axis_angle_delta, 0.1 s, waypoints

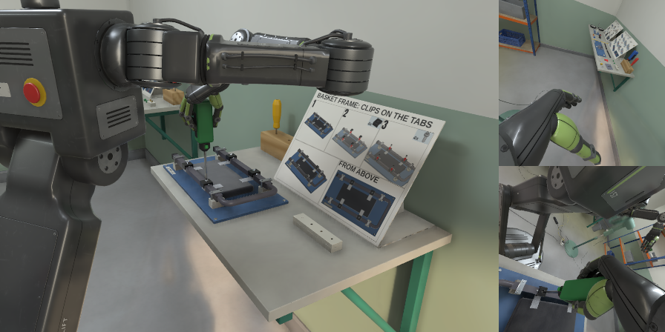R 292 -163 214, 25 17 -95, -54 84 0, 36, tips 10 18 124, 21 68 125, 5 71 125, -12 72 120, -27 67 109. L 331 481 368, 57 -50 -64, -45 -85 27, 96, tips 15 12 123, 21 -106 124, 4 -106 125, -13 -107 122, -28 -104 102. Base. Camera -515 -598 467, 87 33 -37, 36 -93 0

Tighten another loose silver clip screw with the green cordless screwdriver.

right position: 0.0 -0.1 0.0; rotation: -0.79 -0.15 0.60 0.7; gripper: 2.0; thumb: 1.0 3.6 -1.0; index: -0.1 -1.2 -0.3; middle: -0.1 -0.9 -0.2; ring: -0.1 -0.7 -0.1; little: 0.0 0.1 0.0
left position: 0.0 0.0 0.0; rotation: 0.86 0.52 0.04 0.1
base: 0.0 0.0 0.0
